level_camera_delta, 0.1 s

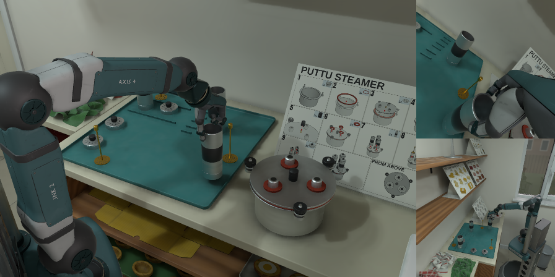R -1 617 959, 0 100 0, 69 0 73, 32, tips 15 14 124, 16 79 125, 6 43 69. Base. Camera 781, -1 56 83, 100 2 0

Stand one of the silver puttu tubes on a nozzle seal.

R504451495500501500486t501514498i501486498m500500497 B500500500
